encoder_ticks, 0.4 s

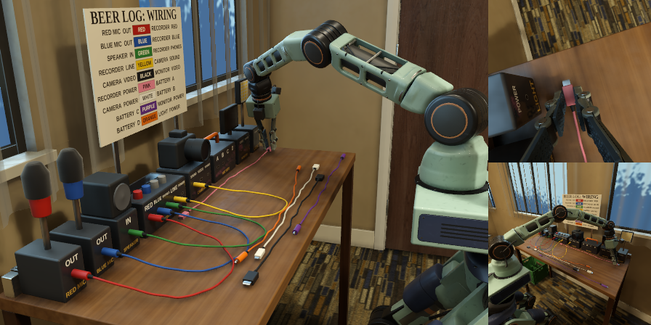R joints 21 63 -27 52 8 57 57, 590 -453 35, -1 -34 -94, -100 4 0, 16. Torso joints 280. Base. Camera 87 1077 480, 35 -89 -30, -93 -35 -3
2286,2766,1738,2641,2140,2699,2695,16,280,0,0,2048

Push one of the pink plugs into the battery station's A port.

2331,2711,1748,2658,2135,2710,2609,0,280,0,0,2048
